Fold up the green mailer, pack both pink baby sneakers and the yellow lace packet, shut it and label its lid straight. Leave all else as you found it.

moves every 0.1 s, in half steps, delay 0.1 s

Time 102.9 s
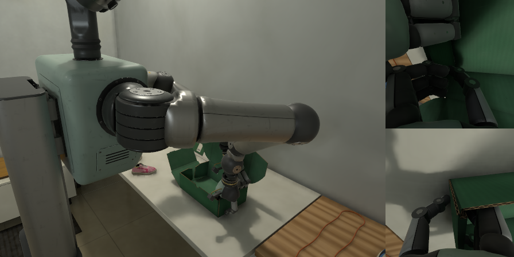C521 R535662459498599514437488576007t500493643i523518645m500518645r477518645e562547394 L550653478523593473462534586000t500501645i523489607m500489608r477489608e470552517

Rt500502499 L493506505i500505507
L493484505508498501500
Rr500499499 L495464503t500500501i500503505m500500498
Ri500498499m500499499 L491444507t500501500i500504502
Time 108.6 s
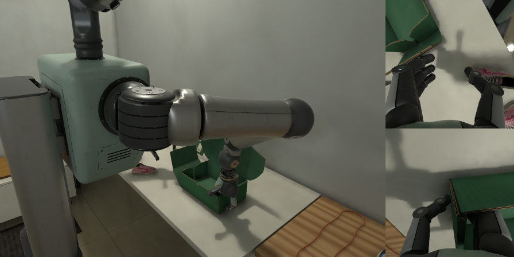C521 R536661462502599511436493577004t500495643i523517646m500517645r477517646e560545399 L472642530525590463403521486060t500540645i523462646m500462647r477462647e388543547

L534480454505506497500
L534482458507512493500
L538482461512520487500
L543482464517530480500
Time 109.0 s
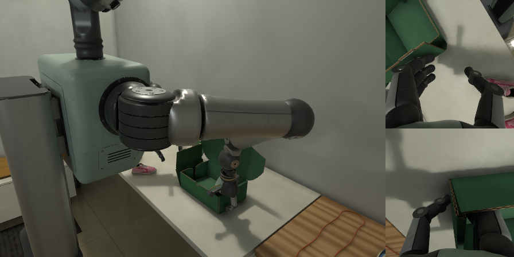C521 R536661462502599511436493577004t500495643i523517646m500517645r477517646e560545399 L480638521526590466404527496060t500540645i523462646m500462647r477462647e392543548

L545488468517536478500e534494505
L547498468513540478500
L546504470511542479500
L544506472511542479500
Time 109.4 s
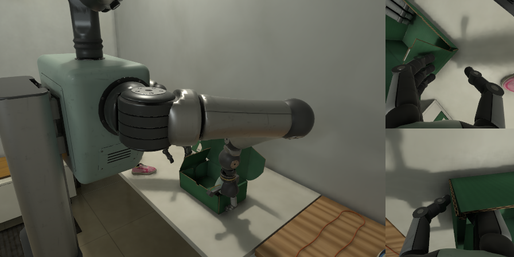C521 R536661462502599511436493577004t500495643i523516646m500517645r477517646e560545399 L490638514531589467413541527060t500540645i523463646m500462647r477462647e400543549

L544508474511542479500
L540512475509542479500
L540516475507544481500i500498501
L540518475507544481500i500497501e553508497
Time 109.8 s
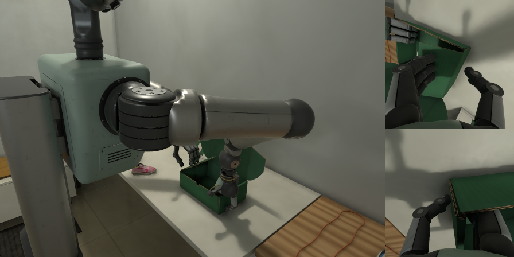C521 R536661462503599511436493577004t500495643i523516646m500517645r477517646e560545399 L500640509533586462434550556059t500540645i523463647m500463647r477463647e409545549

L535526477512534487500e559506494
L525538477521516497500i500500499e558510492
L513544480520502501500t500498500i500501499r500499500
L502546486514496502500t500497500m500501500r500501500
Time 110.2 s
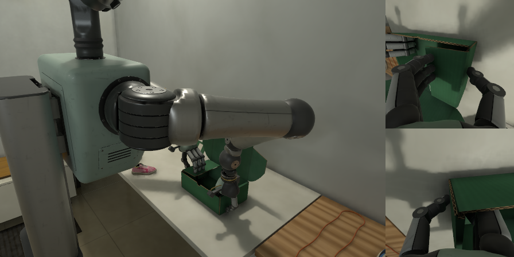C521 R536661461503599510436494577004t500494643i523516646m500516645r477516645e561546399 L505648506531589468446544572065t500545645i523461646m500462647r477463647e419546548

L497534494506494499500t500491500i500503500m500503500r500503500
hold
hold
Lt500493500
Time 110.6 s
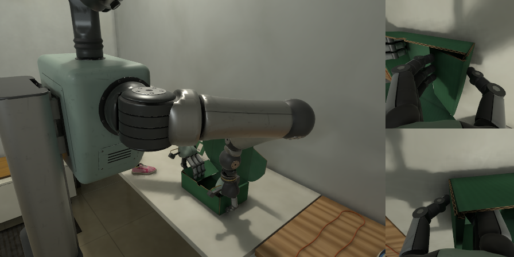C521 R536661461503599510436494577004t500494643i523516646m500516645r477516645e561545399 L505652506532590472445542572062t500543645i523463646m500464647r477465647e420549547

L501502492
hold
L499504494500500500500
L497510495504500503500
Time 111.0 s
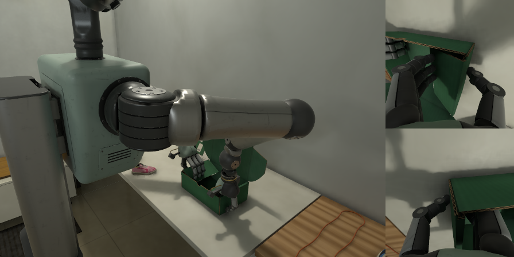C521 R536661461503599510436494577004t500494643i523516646m500516645r477516645e561545399 L505652506532591472445541572061t500543645i523463646m500464647r477465647e420549547

L495512495506498503500
Rt500516491i500494498 L493512495504498503500
L490512497504498503500
L492510497504498503500
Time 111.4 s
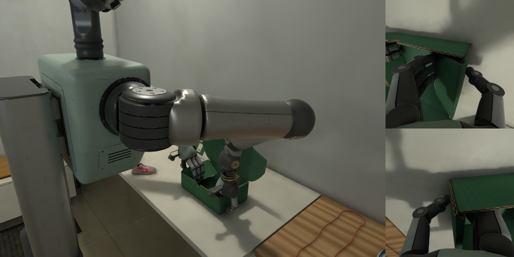C521 R536661461503599510436494577004t500494643i523516646m500516645r477516646e560545399 L504654506530593476443537574058t500540645i523463646m500465647r477465647e422549547

L492510497504498503500t500494500i500504500m500504500r500503500
L492510497506498503500
L492510497506500503500i500504500
L492510499504500503500t500494499i500504500m500504499r500503499
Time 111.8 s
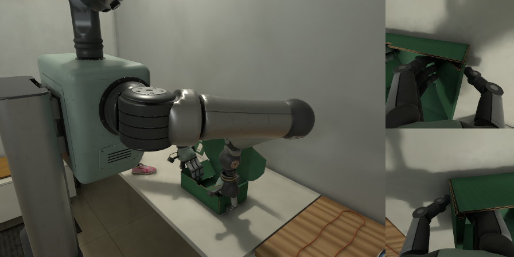C521 R536661461503599510436494577004t500494643i523516646m500516645r477516646e560545399 L503656506528594480443533575053t500538645i523466646m500467647r477467647e423550546

L492510499506498503500i500504500
L492510499506498503500i500504500m500503500r500503500
L492508499506498503500t500495500i500504500m500504500r500503500
L492506499505498505500t500494500i500504500m500504500r500503500
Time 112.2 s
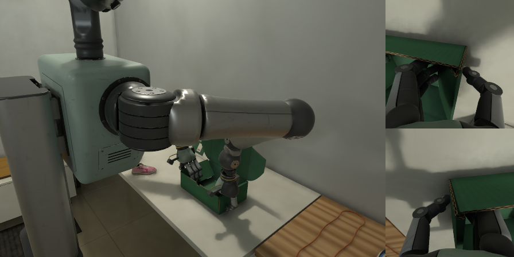C521 R536661461503599511436493577004t500494643i523516646m500516645r477516646e560545399 L501658507526595484442529576046t500534644i523469646m500470646r477470646e425550546

L494506499505498505500t500493500i500505500m500504500r500504500
L494506499505498505500t500492499i500506499m500505499r500505499
L494506499505498505500t500492499i500506499m500506499r500505500
L496506499505500505500t500491498i500506499m500506499r500505499
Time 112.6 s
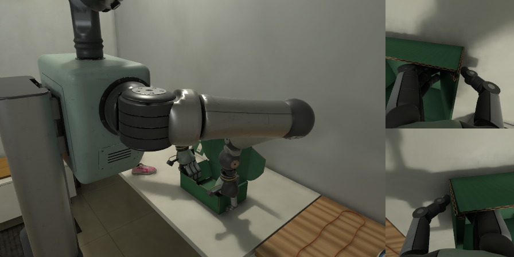C521 R536661461503599511436493577004t500494643i523516646m500516645r477516646e560545399 L500660507523597488440524576036t500529644i523474646m500475646r477475646e427550545

L496508499505500505500t500491498i500506499m500506499r500505499
L494508499505498505500t500490498i500506499m500506499r500505499
L494508499505498505500t500490498i500506499m500506499r500505499e523498493
L494508499505500505500t500490498i500507499m500507499r500505499
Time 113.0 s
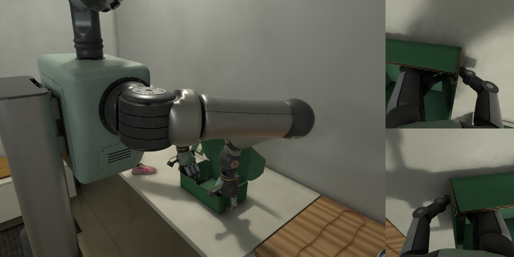C521 R536661461503599511436493577004t500494643i523516646m500516645r477516646e560545399 L500661508520598492439519577027t500524643i523477645m500478645r477479645e431550544

L494508497505500505500t500490498i500507499m500507499r500506499
L492510497505498505500t500490498i500507499m500507499r500506499
Lt500489497i500507499m500507499r500507499
Lt500488497i500507499m500507499r500507499
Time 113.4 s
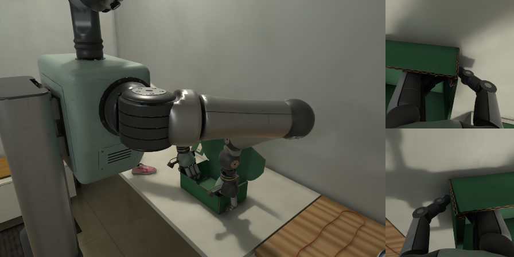C521 R536661461503599511436493577004t500494643i523516646m500516645r477516646e560545399 L499662508517598496438514577020t500520643i523481645m500482645r477483645e433549543

Lt500488497i500507499m500507499r500507499
Lt500487496i500508498m500508498r500507498
Lt500486496i500508498m500508498r500508498
Rt500516491i500495499 Lt500485495i500508497m500509497r500508497
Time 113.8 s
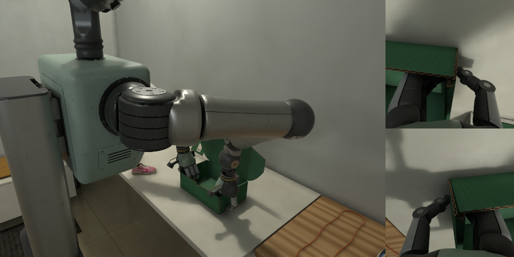C521 R536661461503599511436493577004t500494643i523516646m500516645r477516646e560545399 L499662509517598496438514577015t500518642i523484645m500485645r477485645e433549543

L499504496500500502500t500485495i500508498r500508498
Lt500485494i500508497r500508497
L499504494498500502500t500485494i500508497m500509497r500509497
L499506494497500504500t500484494i500508497
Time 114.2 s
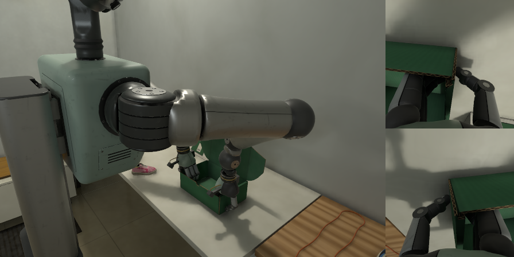C521 R536661461503599511436493576004t500494643i523516646m500516645r477516646e560545399 L499662509516599496438513577012t500516642i523486645m500486645r477487645e434549543

hold
L501506492498500502500t500484494i500508497m500508497r500508497
L501506492498500502500t500483493i500508497m500508497r500509496
L501506492498498502500
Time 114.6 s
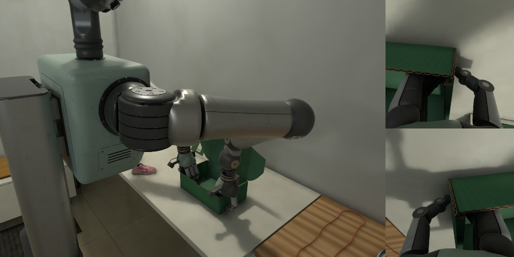C521 R536661461503599511436494577004t500494643i523516646m500516645r477516646e560545399 L499662509514599496438512577009t500515642i523487644m500488645r477489644e435549543

hold
Lt500484494
Lt500485494
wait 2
Rt500509495i500497499m500496499r500495498
R496498501t500501500i500499500m500499500r500499500
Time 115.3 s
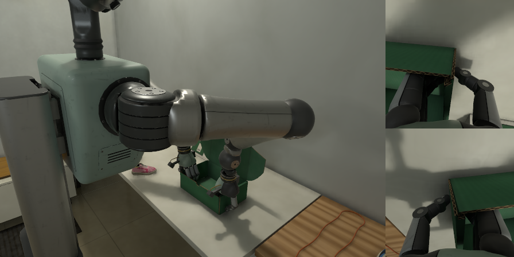C521 R536661461503599511436494577004t500494643i523516646m500516645r477516646e560545399 L499662509513599496437512577008t500515641i523488644m500488644r477489644e436550543

Rt500499500i500501500m500501500r500501500
hold
Rt500501499i500502500m500502500r500502500
Rt500501499i500502500m500502500
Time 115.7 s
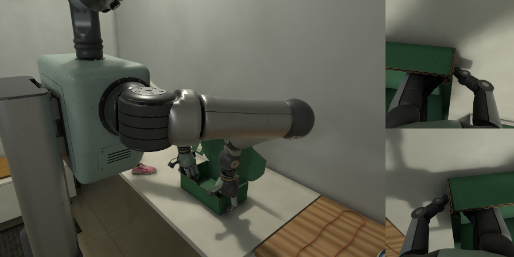C521 R536661461503599511436493577009t500490644i523517646m500517646r477517646e560545399 L499662509513599496437512577008t500514641i523488644m500488644r477489644e436550543

Rt500498498i500505500m500505500r500505500
Rt500489499i500509500m500509500r500509500
Rt500481499i500512501m500512501r500512501 Lt500485495i500509497m500509497r500511496
Rt500478500i500511501m500511501r500511501
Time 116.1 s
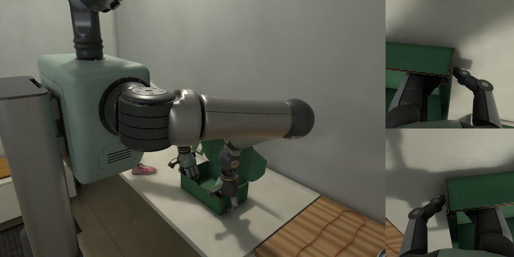C521 R536661462503599511436493577026t500481644i523525646m500525646r477525646e560545399 L499663508513599495437512577006t500512641i523488644m500489644r477489644e436550543

Rt500486501i500508501r500506501 Lt500487496i500510497m500510497r500512496
Rt500495501i500506500m500503500r500502500
Rt500501501m500499500r500499500
R498498498i500503499r500498500
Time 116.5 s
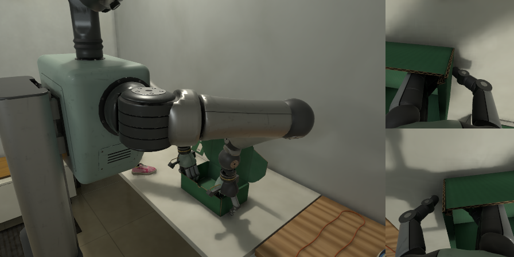C521 R536661462503599511436493577044t500469645i523533647m500531646r477530647e560545399 L499662508513599495437512577004t500512641i523489645m500490645r477490644e436550543

R498498500m500497500r500498500
R498502500r500498500
R498488500i500499500
R500454500e505466497
R500420500i500498500e507444491 Li500509495m500509496r500511494
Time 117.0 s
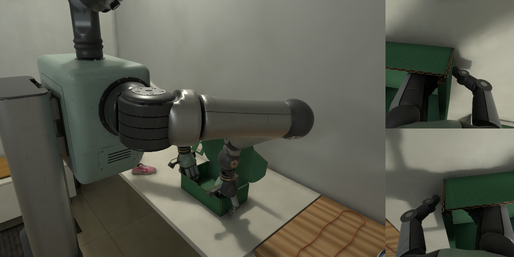C521 R535659462502599511436493577040t500470645i523534646m500529646r477528647e561543399 L499663508513599495437512577004t500512641i523490645m500490645r477490644e436550543

R498402502i500498500e506438487 Le502506498
R496396501i500497500e504438484
R496396499i500497500e502436482
R497410508500498502500i500497500e497446492
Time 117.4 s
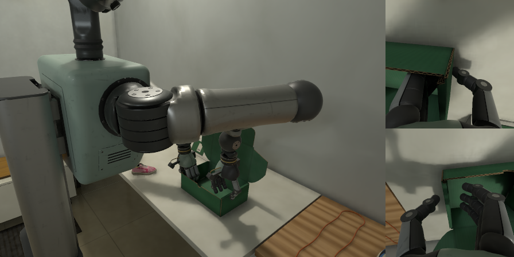C521 R535637462503599511436493576040t500470645i523532646m500529646r477528647e562528395 L499663508513599495437512577004t500512641i523490644m500490645r477491644e436550543

R494432529503494505500i500497500e493462505
R490460557507488509500
R488494585512480514500
R488512599514478514500
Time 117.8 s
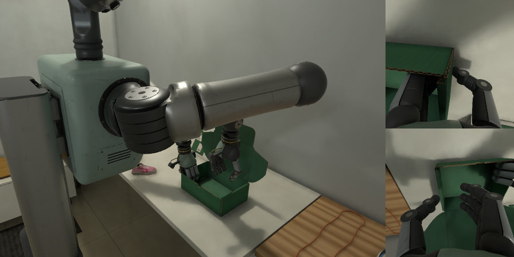C521 R534625471497599515431487572040t500470645i523529646m500528646r477528647e560525399 L499663508513599495437512577004t500511641i523490644m500490645r477491644e436550542

R487512595513482512500
R488506571509488507500
R493502533506494503500
hold
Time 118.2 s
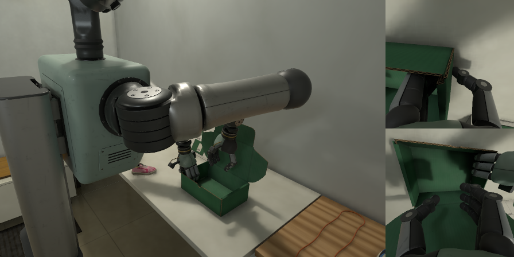C521 R531627490487597521425476561040t500470645i523528646m500528646r477528647e557529407 L499663508513599495437512577003t500511641i523489644m500490645r477491644e436550542

hold
hold
R500498498 Lt500489496i500510496r500512495
R500498498
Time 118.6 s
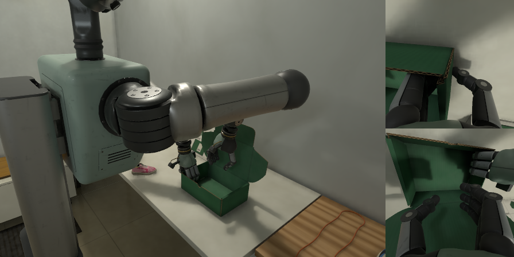C521 R531627490487597522425476561040t500470645i523528646m500528646r477528647e558529407 L499663508513599495437512577003t500511641i523489645m500490645r477491644e436550542

R503498496
hold
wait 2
Rt500503501i500499501m500499501r500499501
Rt500518503i500500505m500500504r500495503
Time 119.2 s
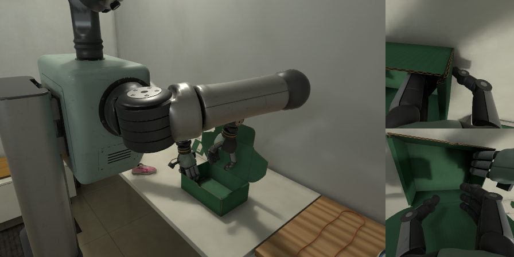C521 R531627490487597522425476561040t500471645i523528646m500528647r477528647e558529406 L499663508513599495437512577003t500511641i523490645m500490645r477491644e436550542

Rt500539500i500489507m500489507r500490507
Rt500557490i500483508m500483508r500485507
Rt500556482i500487505m500487506r500486505
Ri500487501m500487501
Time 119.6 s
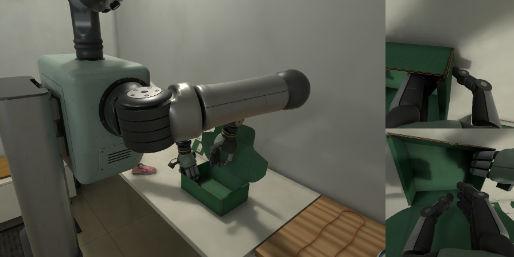C521 R531627490487597522425476561000t500513645i523518656m500524657r477517655e558529406 L499663508513599495437512577003t500511641i523490645m500490645r477491644e436550543

Ri500492500m500485498
Rt500513491i500496499m500492500r500495499
Rt500507493i500495494m500479492r500491493
Rt500492501i500494478m500476477r500493478 Lt500490497i500510495r500512494
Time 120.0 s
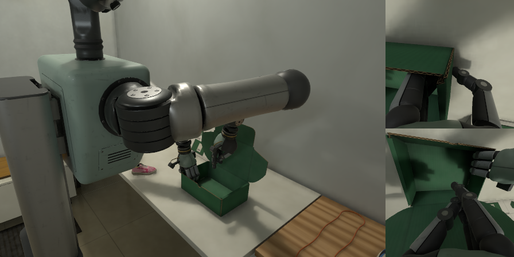C521 R531627490487597522425476561000t500520643i523509654m500531658r477508654e558529406 L499663508513599495437512577003t500511641i523490645m500490645r477491644e436550543

Rt500482501i500499461m500480459r500499462
Rt500478502i500505463m500484456r500508461
Rt500481502i500509474m500486467 Lt500488496i500512494m500511495r500514493
Rm500493479
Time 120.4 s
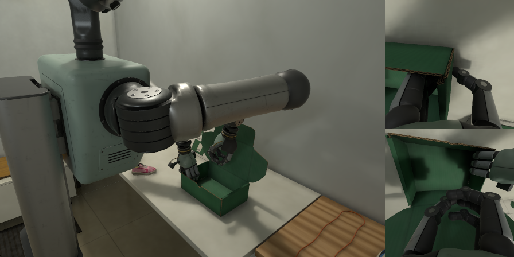C521 R531627490487597522425476561000t500503644i523507613m500513616r477507612e558529406 L499663508513599495437512577004t500512642i523490644m500490645r477491644e436550542

Rt500495500i500504495m500501494r500504497
Rm500500496r500502499
R490506517502498500500
R472522555504492503500t500500501e475518553
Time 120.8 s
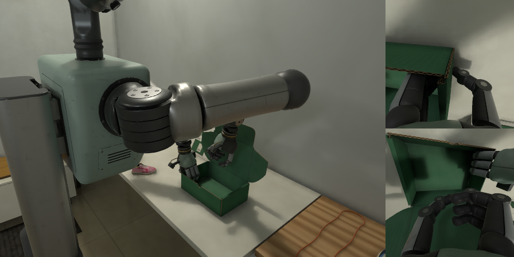C521 R531628491487597523424475561000t500499644i523511608m500513610r477511608e557530408 L499663508513599495437512577003t500512642i523490644m500491645r477491644e436550542

R460532585505488505500m500499499e459528577
R455534597507488505500e448534582
R456536587508492503500m500499499
R463542568506494503500t500501501m500499499
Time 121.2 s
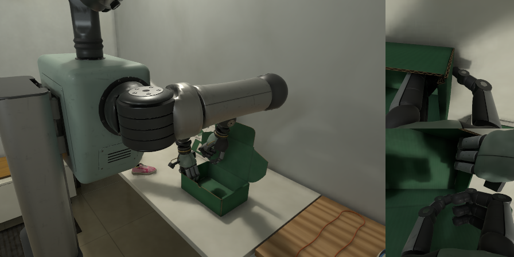C521 R521636511481595525421470553000t500499644i523511608m500512609r477511608e547537424 L499663508513599495437512577003t500512642i523490644m500491645r477491644e436550542

R472548545
R481554524
R487554506
R496546497
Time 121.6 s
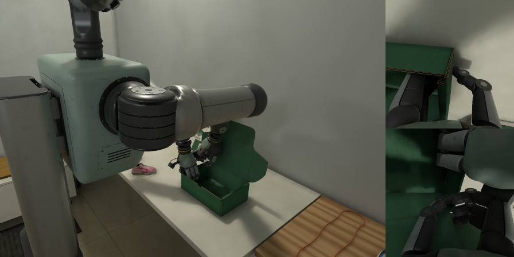C521 R517647518480595526420469552000t500500645i523511608m500512608r477511608e540546432 L499663508514599495437512577003t500512642i523490644m500491645r477491644e436550542

R501532494
R503516494
R503510494
R501516494i500499501
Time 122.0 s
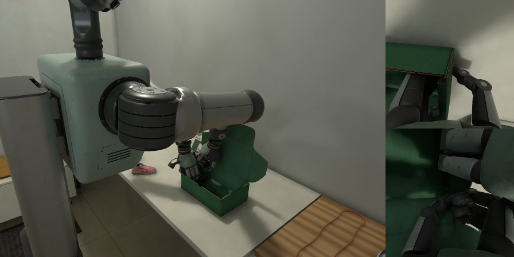C521 R517651518479594526421468552000t500500645i523512607m500512608r477511608e540548432 L499663508514599495437512577003t500512642i523490644m500491645r477491644e436550542

R501520494
R501526494
R501530494499500496500i500498502
R501534492i500498504
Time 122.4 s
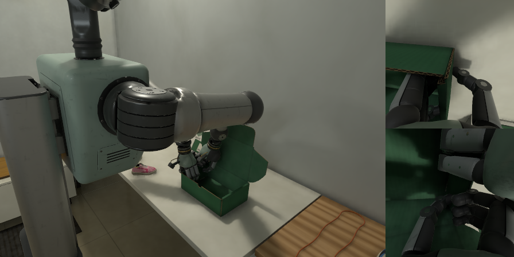C521 R517652518478594527421467552000t500500645i523512605m500512607r477511608e539549432 L499663508514599495437512577003t500512642i523490644m500491645r477491644e436550542

R501534492i500498505m500499501
Ri500498506
R501534492m500499502
Ri500497507
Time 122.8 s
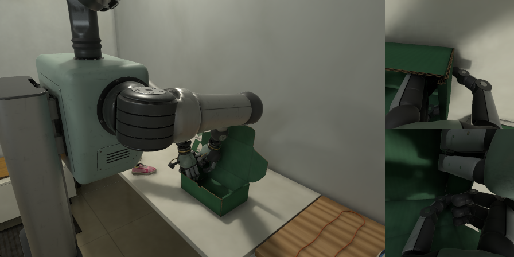C521 R517652518477594527421466551000t500500645i523512605m500512607r477511608e539550432 L499663508514599495437512577003t500512642i523490644m500491645r477491644e436550542

hold
Rm500498502 Lt500488497m500510496r500515493
Ri500496507m500498502
Ri500496505
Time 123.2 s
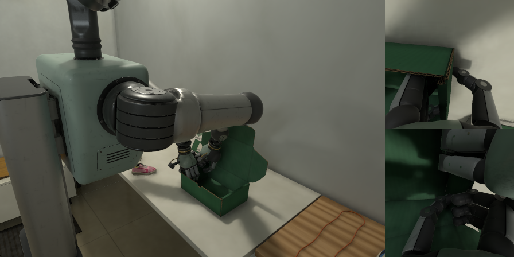C521 R517652518477594527421466551000t500500645i523512607m500511608r477511608e539550432 L499663508513599495437512577004t500512643i523490644m500491645r477491644e436550542

Ri500495505
Ri500495506
hold
R503534492i500495506
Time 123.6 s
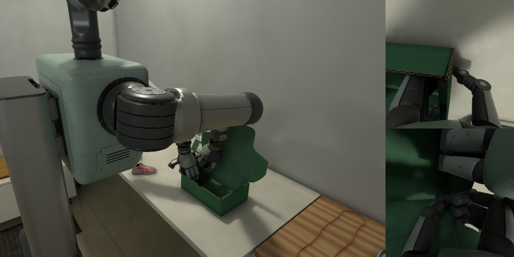C521 R516652518477594527421466551000t500500645i523511608m500510609r477511608e539550432 L499663508513599495437512577004t500512643i523490644m500491645r477491644e436550542

R503536492
hold
hold
R503538492i500495505 Lt500492497i500507497m500506497r500509495
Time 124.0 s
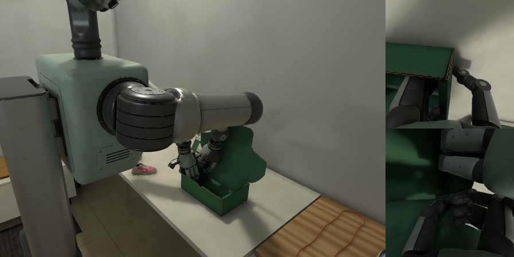C521 R516652518477594527421466551000t500500645i523510608m500510609r477511608e539550432 L499663508513599495437512577004t500512643i523490644m500491645r477491644e436550542

R503542492m500500499 Lt500499500i500501500m500501500r500502500
R503544492 Lt500501500i500499500m500499500r500499500
R503544492
hold
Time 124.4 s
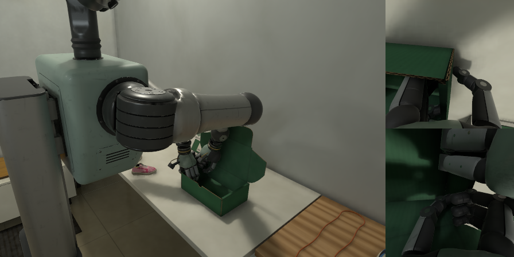C521 R516652518476593527421465551000t500500645i523510609m500511608r477511608e539550432 L499663508513599495437512577007t500514644i523489645m500489646r477490645e436550542

hold
Ri500495504m500501500
R503538492
R503516492i500494504
R503490492e504480501
R501470492i500494503e508468497
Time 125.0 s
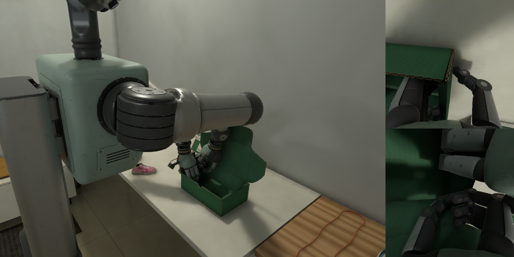C521 R517651517478594526421467552000t500500645i523509613m500511608r477511608e540549432 L499663508513599495437513577007t500514643i523488645m500489645r477489645e436551542

R505450491i500494499e514460490
R515424476i500503499 Lr500501499
R528412455500502498500i500504498 Lt500499499
R536424440496506499500i500505498
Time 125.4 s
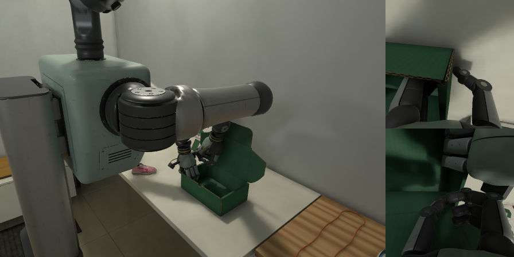C521 R521637513481595526421470553000t500500645i523507612m500511608r477511608e547538425 L499663508513599495437513577008t500514643i523488645m500489645r477489645e436550543

R538452426490512499500i500504497
R538474416486516496500e531466452
R538482412484520496500i500502498 Lr500501500
R536480410482520496500 Lt500498500
